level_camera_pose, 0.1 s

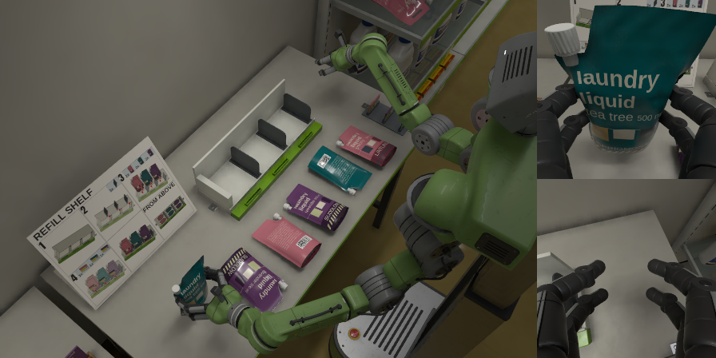R 196 1196 1292, -43 71 55, 78 0 62, 46, tips 19 -30 147, 18 31 147, -18 31 147, -18 -30 147. L -198 1228 501, -76 31 57, 60 0 80, 76, tips 18 47 147, 18 -45 146, -18 -46 147, -18 45 147. Base. Camera 2195, 0 83 56, 100 0 0
R549799573457571555578500562046t500500500i500500500m500500500r500500500 L451807375424531557560500580076t500500500i500500500m500500500r500500500 B500500500

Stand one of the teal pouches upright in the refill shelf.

Rr500500501 L451807375424531557560500580062t500496500i500503500m500504500r500497500
